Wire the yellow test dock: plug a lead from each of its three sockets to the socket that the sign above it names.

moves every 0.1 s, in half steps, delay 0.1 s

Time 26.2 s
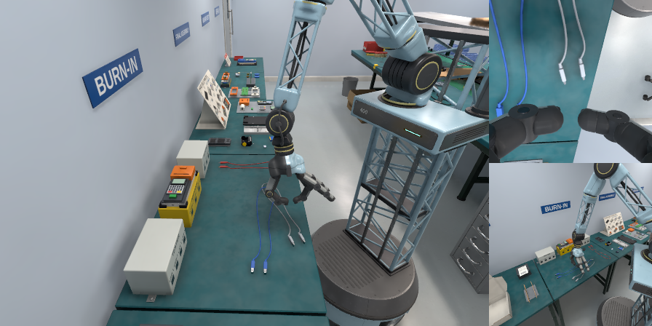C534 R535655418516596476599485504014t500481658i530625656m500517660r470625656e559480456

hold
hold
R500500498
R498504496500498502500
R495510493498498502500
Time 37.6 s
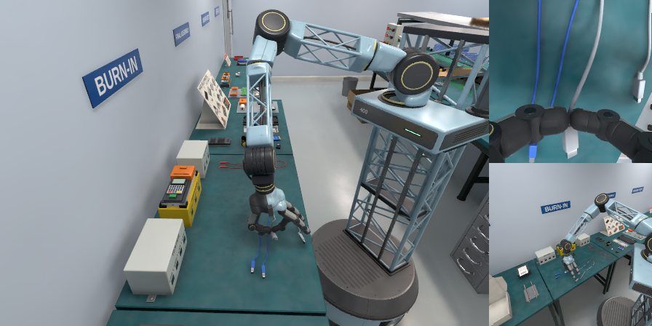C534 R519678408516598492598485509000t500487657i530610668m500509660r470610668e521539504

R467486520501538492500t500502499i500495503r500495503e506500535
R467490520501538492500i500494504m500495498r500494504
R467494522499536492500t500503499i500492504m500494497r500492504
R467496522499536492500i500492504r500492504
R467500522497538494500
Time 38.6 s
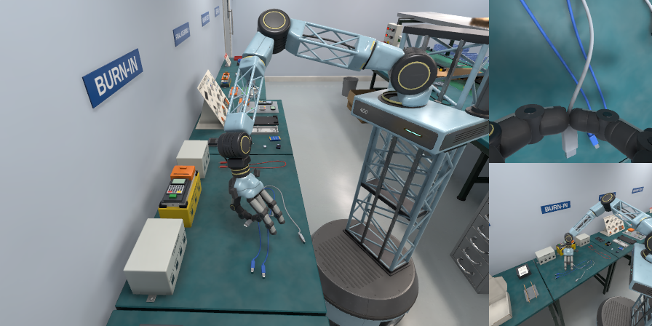C534 R502675418520595478580471447000t500487657i530596676m500508660r470596676e524540520

R467502522495538493500e508504531
R467502524494538495500e510502533
R469502523494538495500e510502531
R469502525493538495500
R469502523493538495500
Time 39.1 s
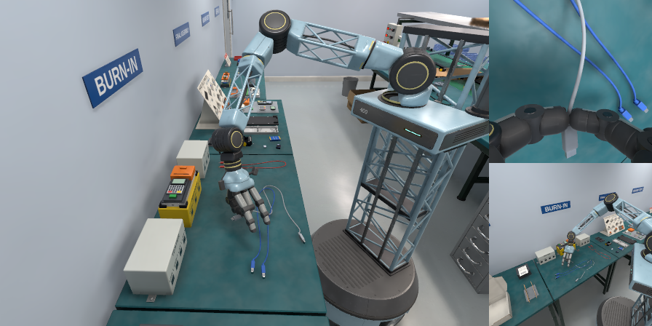C534 R494675424516593468557465425000t500487657i530595676m500508660r470595676e526541528

R469502523492538497500
R469502523494536497500
R469502523492536497500
R467502524492538497500
R467504522492538499500
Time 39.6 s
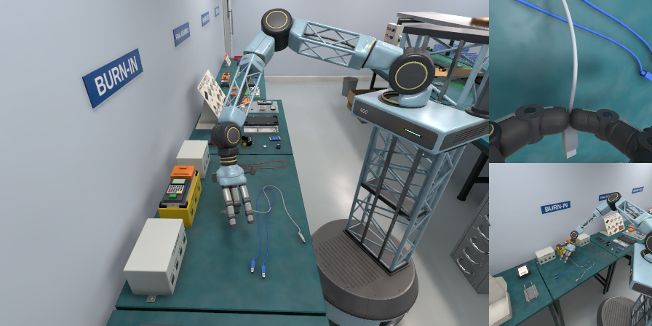C534 R486676429507591458528458414000t500487657i530595676m500508660r470595676e529540535

R463508522492536499500
R455518523494530499500
R443528526494526499500
R440538517
R445540508
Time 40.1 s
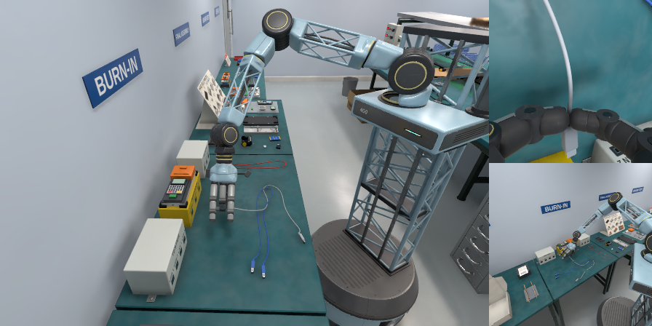C534 R474679435495588453502453412000t500487657i530595676m500508660r470595676e530542537

R453530503
R462516502m500495497e493532495
R478504501t500502499i500504498m500497498r500504498e496516498
Ri500508496r500508496e500502500
R500498498500502502500i500510495r500510495
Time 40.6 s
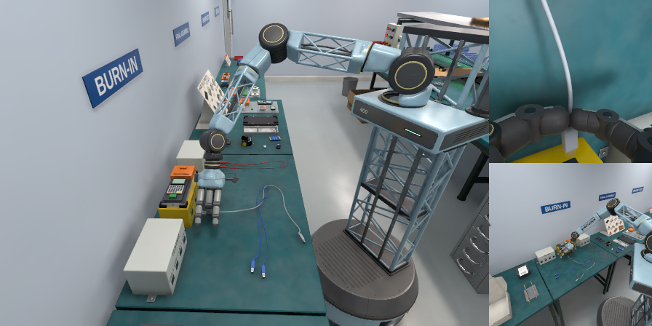C534 R463686436494588452500452412000t500487657i530596676m500508660r470596676e528553537

Ri500509495r500509495
Ri500507496r500507496
hold
R496500502
R494502501
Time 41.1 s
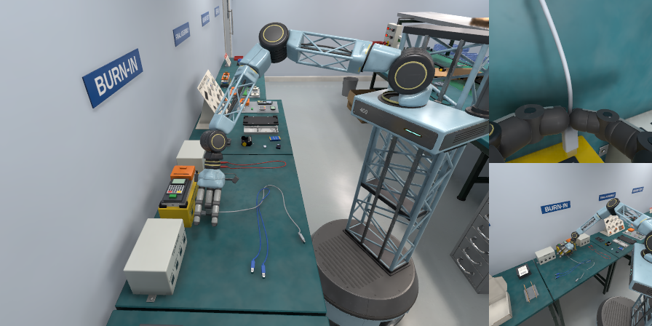C534 R463686436493587452500452412000t500487657i530608669m500508660r470608669e528552537

R492502499i500502499r500502499
R492502499
R492502499
R490502501
R490500499
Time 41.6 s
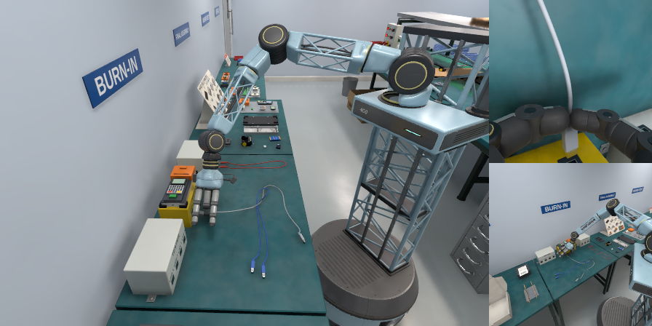C534 R461686436493588452500452412000t500487657i530610668m500508660r470610668e527554537

R490500499
R492500499
R492500501
R494500499
R494502499
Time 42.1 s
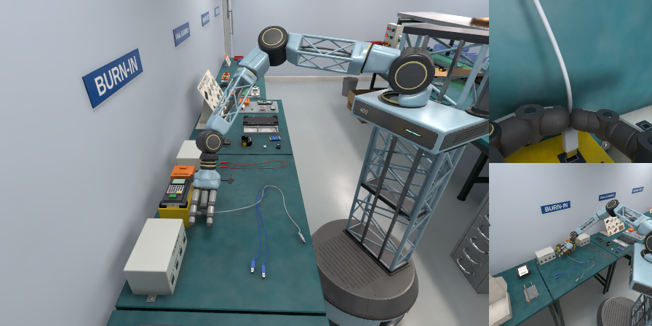C534 R459686436493587452500452412000t500487657i530610668m500508660r470610668e527555536

R494502499
R494502499
R496502498
R494502497
R494502499i500499500r500499500
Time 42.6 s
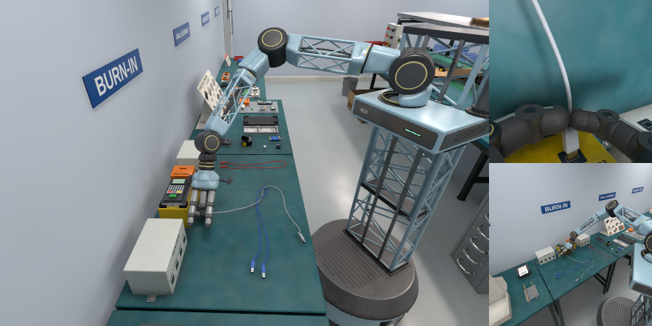C534 R458687436493587452500452412000t500486658i530610668m500508660r470610668e527556536

R500500500i500497502m500496498r500497502
Rt500503499i500495503m500495498r500495503
Ri500494503r500494503
Ri500494503r500494503
hold
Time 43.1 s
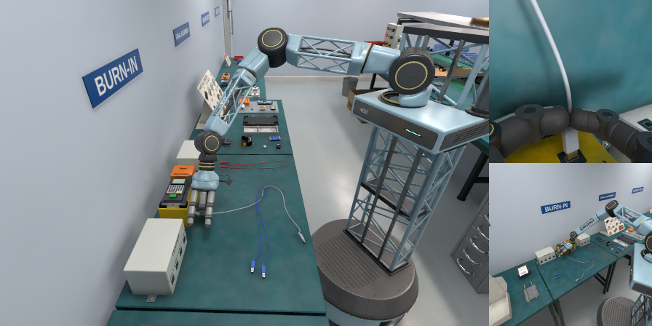C534 R458687436493587452500452412000t500486658i530606671m500508660r470606671e526556536

hold
R500496500500498502500i500499501m500496498r500499501
R502494500502498504500t500502499i500502499m500497498r500502499
R502490500501498506500i500505498r500505498
R500490500501498506500i500506497r500506497
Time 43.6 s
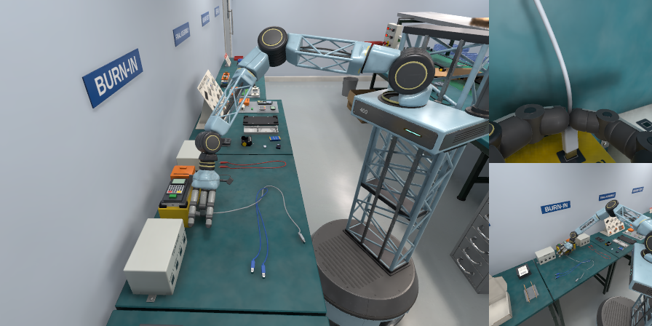C534 R458686436492588452501452412000t500486658i530603672m500508660r470603672e527555536

R500490502499498506500i500505497r500505497
R500492500499498506500
R498490500499496508500i500500499m500496498r500500499
R498490500t500503498i500498501m500495497r500498501
R498492500500498504500t500504498i500496503m500494497r500496503
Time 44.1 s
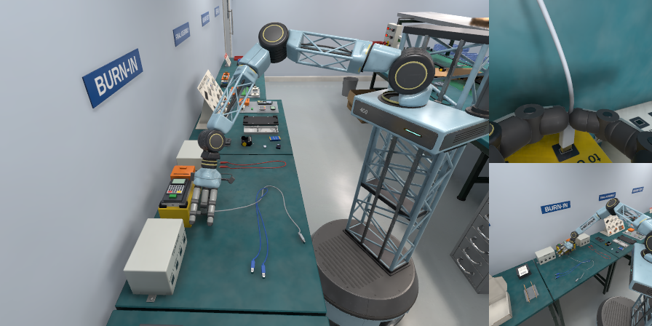C534 R458684436488587452506452412000t500486659i530608669m500508660r470608669e527552536

Ri500494504r500494504
Rt500505497i500492505r500492505
Ri500494503r500494503
Ri500495502r500495502
R496498498i500496502r500496502
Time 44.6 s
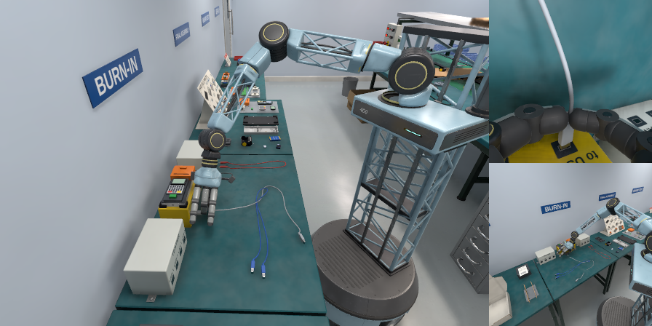C534 R458684436487587452507452412000t500486659i530600674m500508660r470600674e527551536

R493498495i500496502r500496502
R490498497
R488498499
R484498498
R482498498
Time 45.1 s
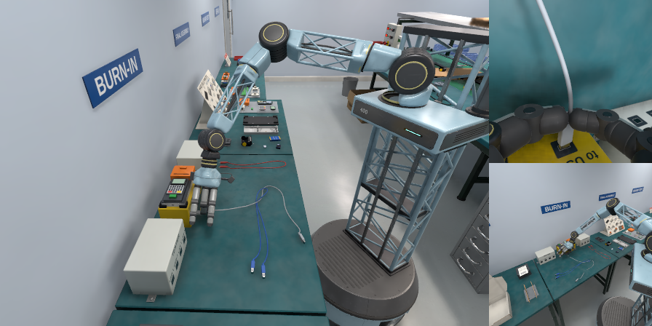C534 R458684436488587452507452412000t500486659i530596676m500508660r470596676e527552536

R480496498
R476496497
R474494497
R472494497
hold
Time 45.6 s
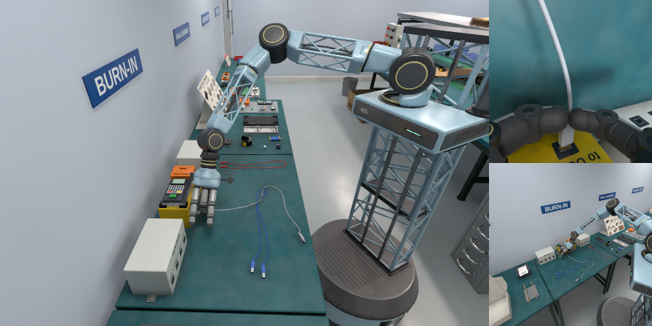C534 R457684436488587452506452412000t500485658i530596676m500508660r470596676e527553536

R472492497
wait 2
R470492497
R468490494
R467490492
R464488494
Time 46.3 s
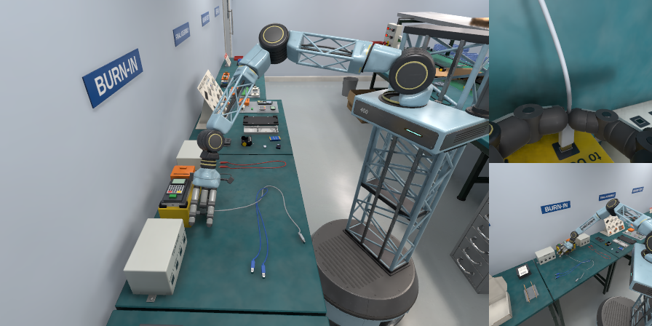C534 R457685436489587452506452412000t500485658i530596676m500507660r470596676e527553536

R460490495
R458490495
R466494496
R462494496
hold
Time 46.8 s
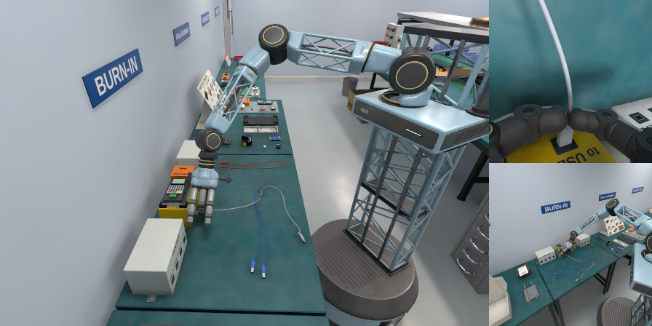C534 R456684436489587452506452412000t500485658i530596676m500507660r470596676e527554535

R498504500500500500500
hold
hold
hold
R494502497
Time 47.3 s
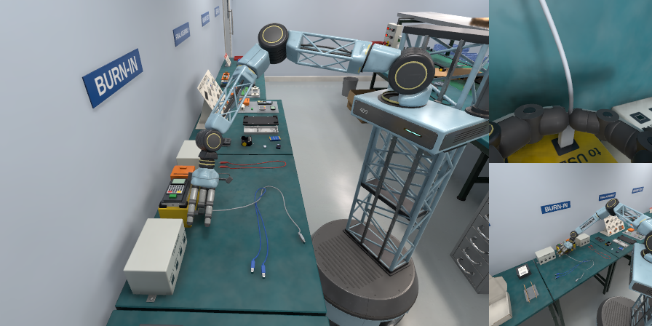C534 R456684436489587452505452412000t500486658i530596676m500508660r470596676e527553536

hold
hold
R498502498
R502502498i500499500m500494497r500499500
R504502496t500503499i500504498m500496498r500504498
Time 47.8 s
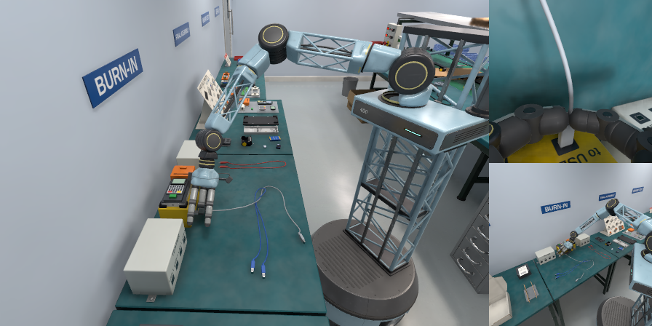C534 R456684436489587452505452412000t500486658i530596676m500508660r470596676e527553536

Rt500499499i500516491m500502499r500516491
Rt500495500i500522487m500508500r500522487
Rt500494500i500520487m500510501r500520487
Rt500494500i500515489m500510501r500515489
Ri500510492m500505500r500510492
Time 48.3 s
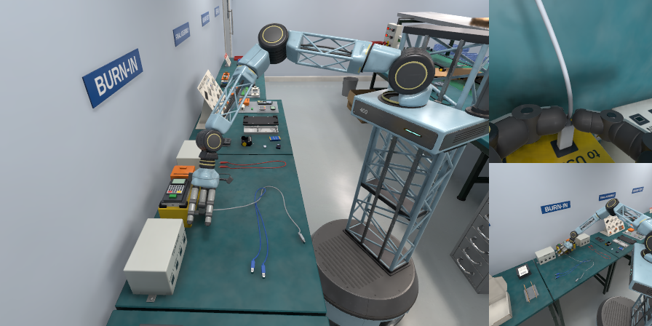C534 R457684435489587452506452412008t500483658i530614665m500514660r470614665e527553535

Rt500499500m500501500
Rt500501500m500499500
R512484499
R528460499i500501499m500499500r500501499
R547444495502494500500
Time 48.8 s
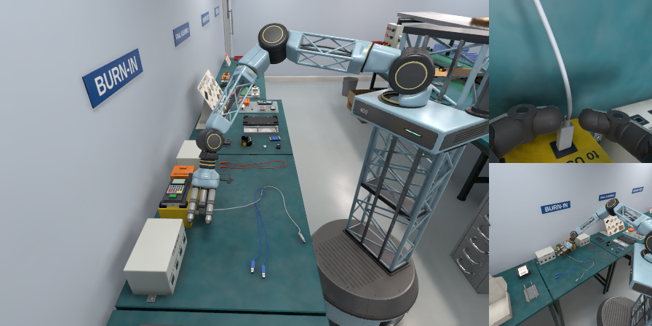C534 R457684435489587452506452412015t500480658i530624658m500518660r470624658e527552535

R559442491504484500500
R562458487504474500500
R558476487506466503500
R554492488506462503500
R550496486506460503500
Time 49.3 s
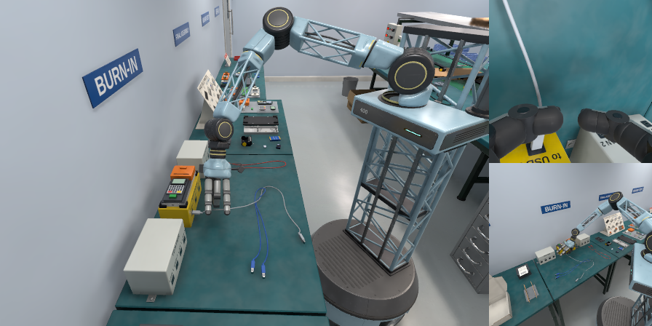C534 R471672433495588453520455413014t500481658i530625657m500517660r470625657e530539538

R550498488506462503500e499512506
R552500488506462503500e498508500
R552500488506462505500e498508500
R550500488506462505500
R552500488506462505500
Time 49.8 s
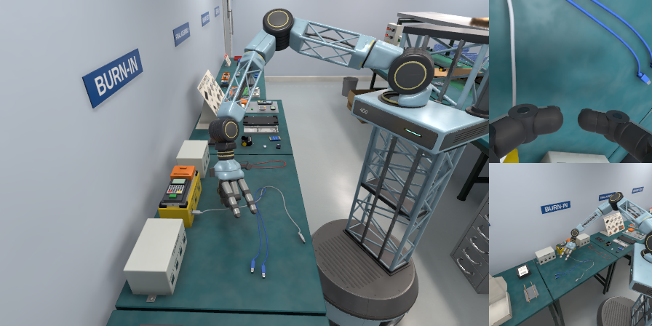C534 R484672430506591458550461423014t500481658i530625657m500517660r470625657e530541538

R552500486506462505500
R550500486503462506500
R550498488503462506500
R552500490503464506500
R552500488503464506500
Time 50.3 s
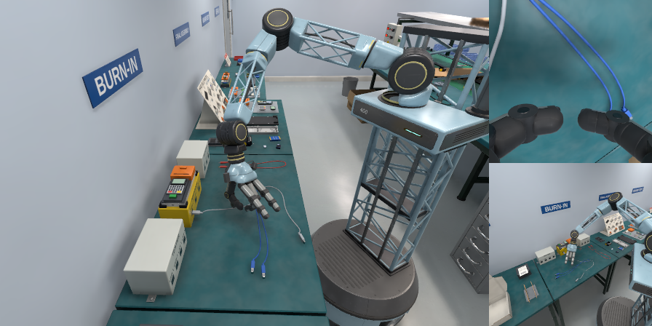C534 R497672427514593465575467443014t500481658i530625657m500517660r470625657e529540536

R552500488503462506500e495500489
R552498488501462506500
R552500488501462506500
R552500488499462508500
R552500488499462508500
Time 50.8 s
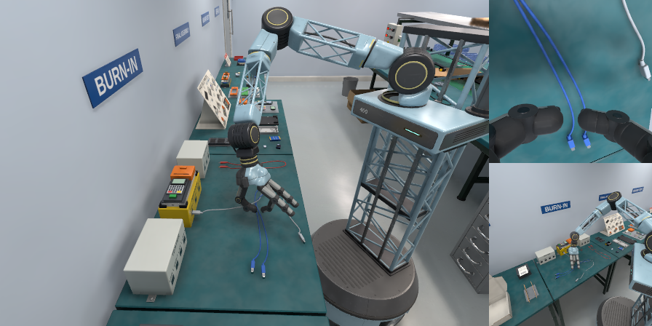C534 R511672425518594472592473471014t500481658i530625657m500517660r470625657e528539533

R550500488499462506500
R552500488499462506500
R552500486499464506500e495502487
R556500488497464506500
R558504489497464506500
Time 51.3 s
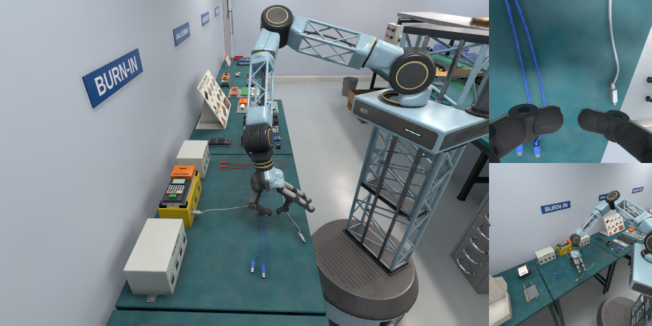C534 R524672422520595478598480503014t500481658i530625657m500517660r470625657e527537529

R562508487497468506500
R570512484498476504500
R568514486500486502500e491500473
R554514488500494500500e492500479
R533510494e495502487
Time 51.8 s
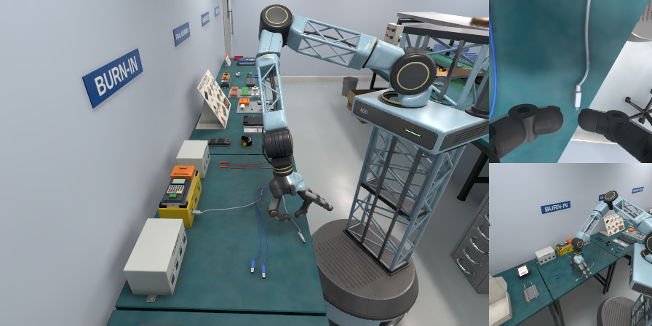C534 R540674418521596481595485527014t500481658i530625657m500517660r470625657e526537523

R514506498
hold
hold
R500524500494502499500
R500548500488502497500
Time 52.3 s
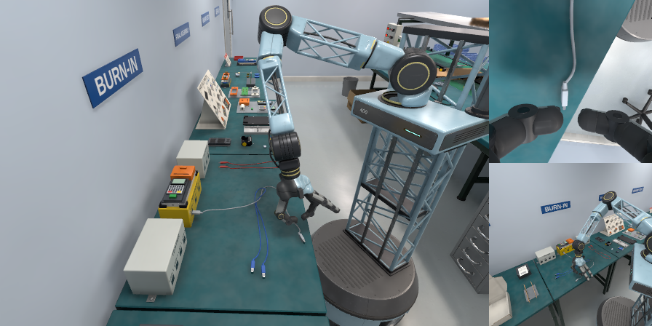C534 R544676417522596481595484528014t500481658i530625657m500517660r470625657e525537521

R500558502486502496500
R500552502486502496500e498562534
R502542500e497550522
R502534500
R498518500
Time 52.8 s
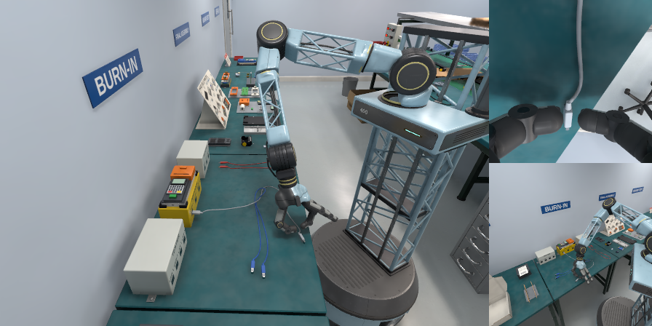C534 R545688417524593472595484528014t500481658i530625657m500517660r470625657e524551527

R500508500
hold
hold
hold
hold
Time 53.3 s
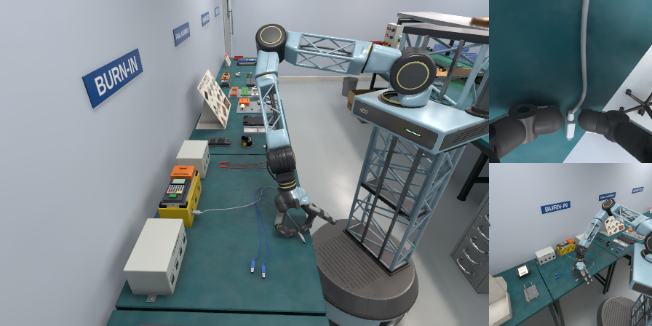C534 R544690417524593472595484528014t500481658i530625657m500517660r470625657e524552526

R500502498
R500504496
R502506496
R502504496
R502504496
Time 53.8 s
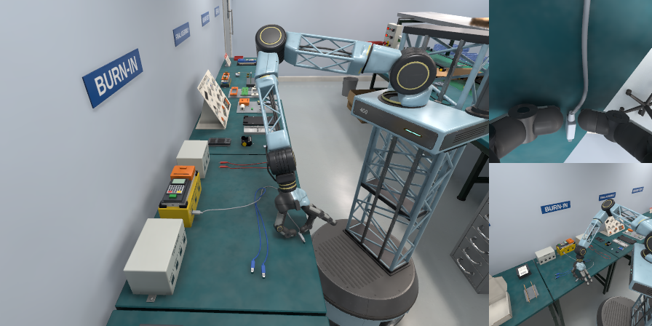C534 R545691417524593472595484528014t500481658i530625657m500517660r470625657e523553525

R500504496
R500506496
R500500500
Rt500499501
hold
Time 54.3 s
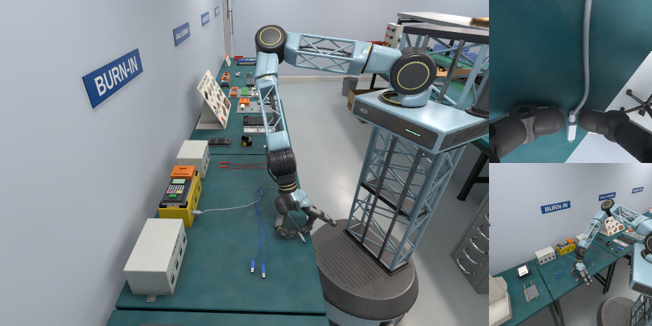C534 R545692416523593472595485528013t500481657i530625657m500517660r470625657e523553524

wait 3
R500502500498500498500
R500504498t500501501m500498500
Rt500504501m500495500
R500504498500502500500t500504501
Rt500504501m500495500
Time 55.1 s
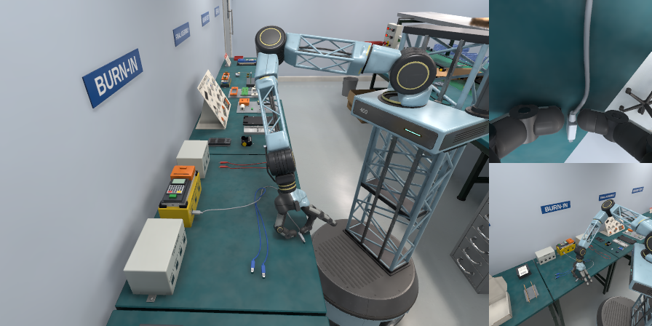C534 R545692416524593471595484528011t500482657i530625657m500516660r470625657e523554525

Rt500503500m500495500
Rt500503500m500501500
Rt500503500m500502500
R502502500t500499500m500499499
Rt500499500i500496504m500495499r500496504
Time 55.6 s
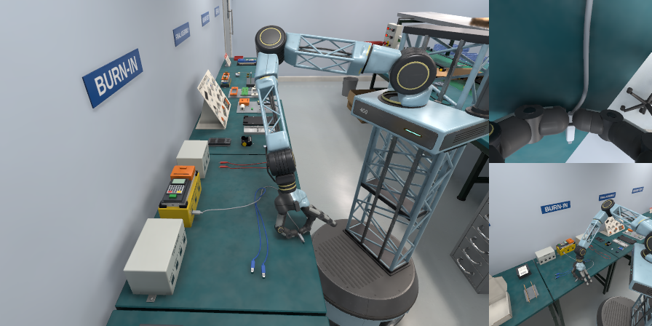C534 R544692416524593471595484527003t500487657i530625657m500513660r470625657e523554525

Ri500493506r500493506
Ri500493506r500493506
R496502496504498502500t500501500
R493504489506498503500i500495504r500495504
R490504485509498505500i500495503r500495503
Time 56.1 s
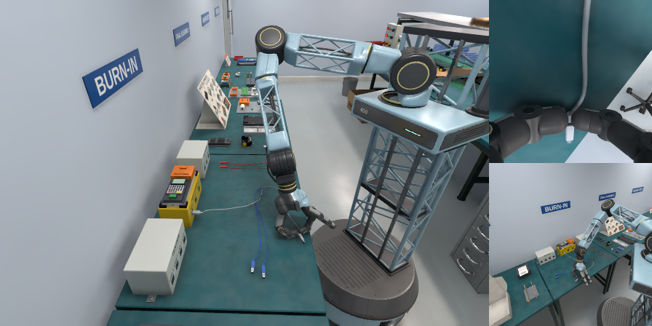C534 R545692416524593472595484527002t500485657i530618662m500511660r470618662e523553524

R489504487509498505500
R489504487509498505500i500497502r500497502
R489502487510500503500i500497502r500497502
R489502487510500503500
R490504485509498505500
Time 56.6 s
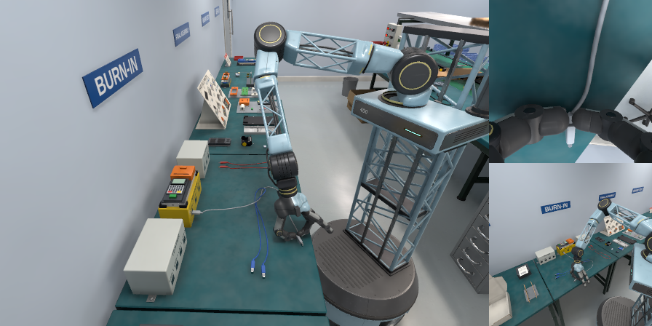C534 R542692413520596479595486527002t500486657i530613666m500511660r470613666e521549514

R489504487509498505500
R489504487509498505500
R487504486509498505500e496498467
R490504485507498505500e496498465
R489504487507500505500e496498465
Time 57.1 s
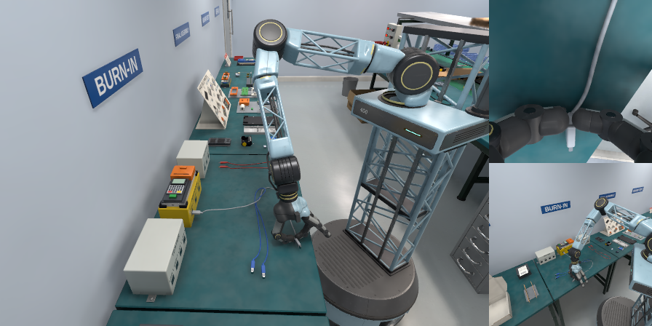C534 R540692410517598487595487528002t500486657i530611668m500512660r470611668e519547505

R490502485506500503500
R489504487506500503500
R489504487
R489504487504500502500
R489502487506498501500
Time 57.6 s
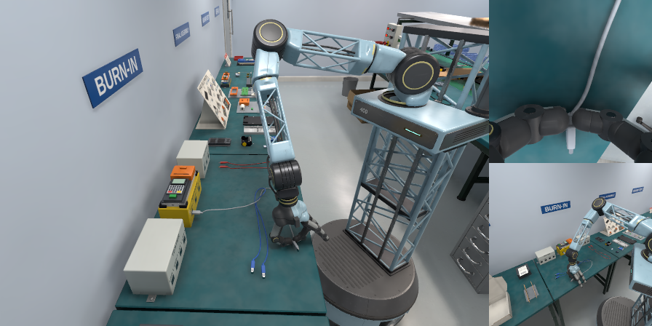C534 R538692407514599492595488527002t500486657i530611668m500512660r470611668e519546498

R491496489
R495488493502500500500
R500476500
R502470502
R500478500
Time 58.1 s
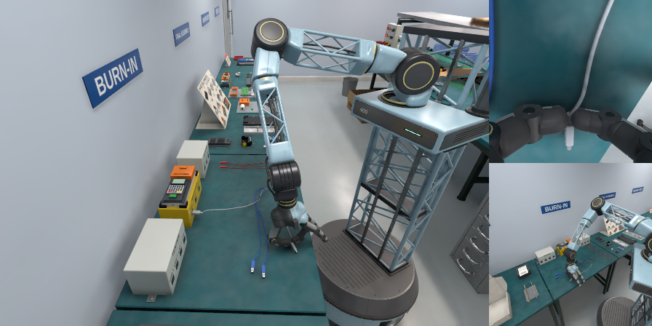C534 R536690406514599495595488527002t500485658i530611668m500511660r470611668e519544495

hold
hold
hold
R510506501490502497500e499520528
R520514502483504494500e500532556
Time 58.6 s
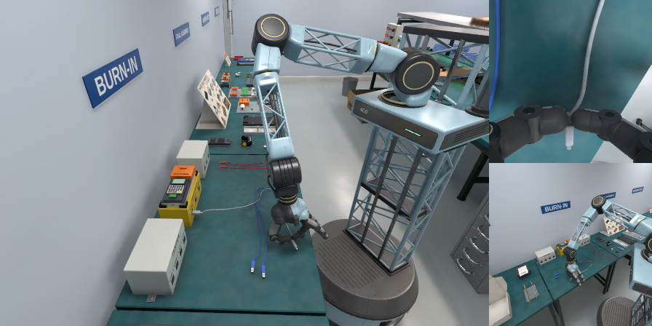C534 R536687406514599495595488528002t500485658i530611668m500511660r470611668e519542496

R523520507479504492500e501538564
R519518506481504494500
R512516503486502496500
R504512502
R500508500500500500500
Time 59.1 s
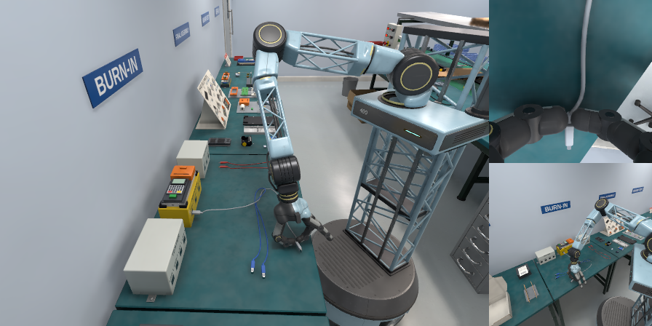C534 R541691406518596480596488526002t500485658i530611668m500511660r470611668e520549507

R500504498504500500500
R500504500
R500502504
R499502506498500500500
R499502506
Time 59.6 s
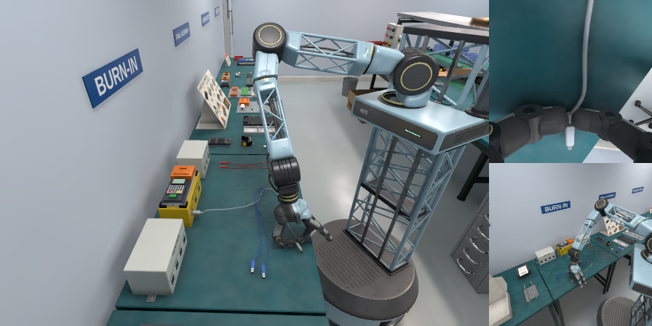C534 R541692406518597481596488527002t500486657i530611668m500511660r470611668e519549507

R500502504498500500500
hold
hold
R500500500
hold
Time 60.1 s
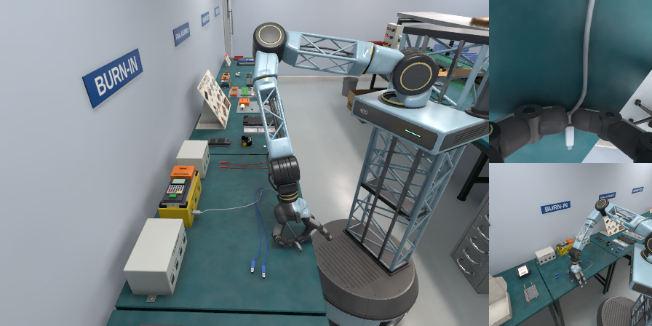C534 R541692407518596479596488527002t500486657i530611668m500511660r470611668e520549508

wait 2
Ri500501500r500501500
R500502502t500499500i500505497m500500499r500505497
Rt500496500i500511492m500504499r500511492
Rt500495501i500512490m500506500r500512490
R500502502t500495501m500507500
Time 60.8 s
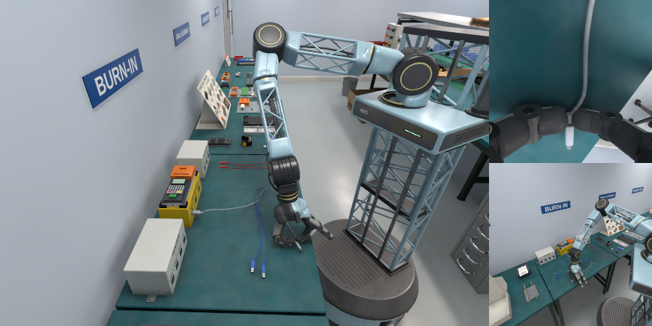C534 R541692407518596480596488527005t500485657i530618663m500512660r470618663e520549508

Rt500495501m500504500
hold
Rt500495502
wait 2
R498502500496500496500
R496500500487498490500t500496503
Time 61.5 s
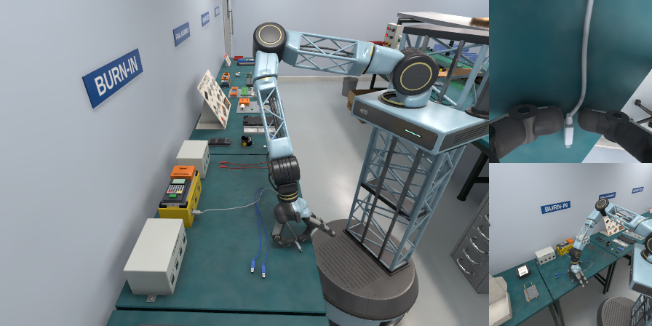C534 R541692407518596480596488527013t500481657i530624657m500517660r470624657e520549508

R496500502481496488500
R496500502487496490500
hold
Rt500497503
hold
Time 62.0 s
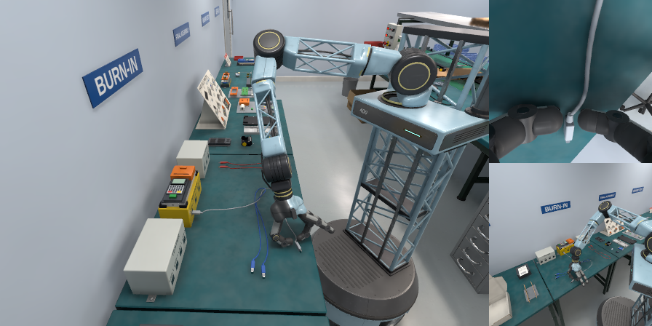C534 R540692407525593472594484530014t500480657i530624657m500517660r470624657e521556518

Rt500501501m500498500
Rt500504500m500496500
Rt500504500m500496500
Rt500504500m500496500
Rt500504500m500495500
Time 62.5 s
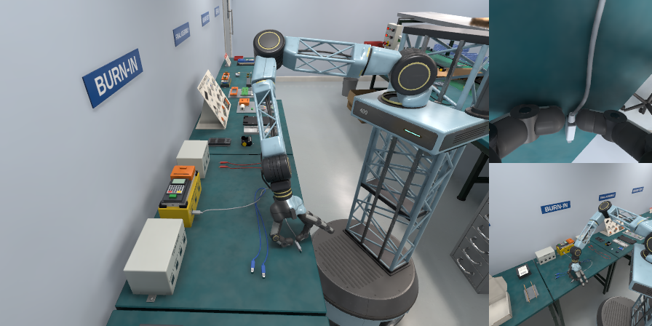C534 R540692407525593472594484530008t500483657i530624657m500514660r470624657e521556518

hold
Rt500503500m500495500
Rt500503500m500495500
R500502498t500499500m500495500
R497502494504500502500m500498499
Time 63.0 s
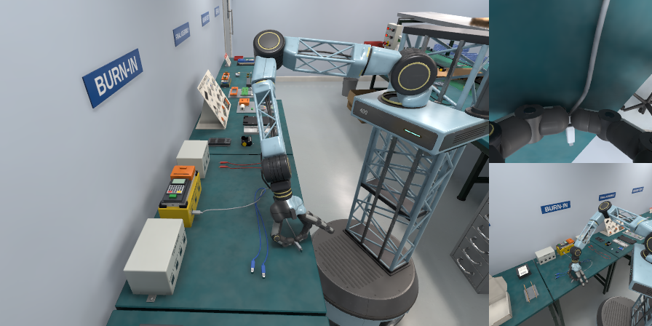C534 R540692407525593472594484530000t500486658i530624657m500510661r470624657e521556518

R493504489507498505500t500502499i500498502m500496497r500498502
R490504485509498505500i500495505r500495505
R489502487509498505500i500493506m500496498r500493506
R491502487509498505500i500492506r500492506
R491502489509498505500i500496503r500496503
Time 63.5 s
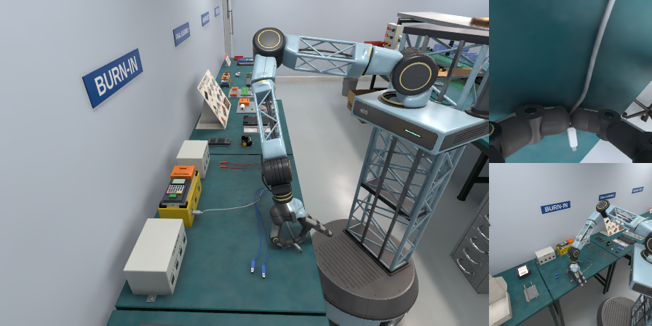C534 R539692405522595477594485530000t500487657i530621660m500510660r470621660e520553511

R489502487509498505500i500495504r500495504
R489502487509500505500i500495504r500495504
R489502487509500505500e496498463
R491502487509498505500i500498501r500498501e497496470
R491502487507498505500e498494466
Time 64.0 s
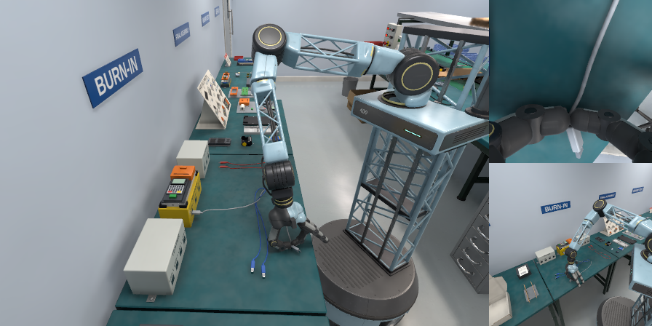C534 R536692403518597485595487530000t500487657i530612667m500509660r470612667e519550501

R491504487507498505500i500499500r500499500
R489504487508500503500
R489502489506500503500
R489502489504500502500
R489502489504498502500
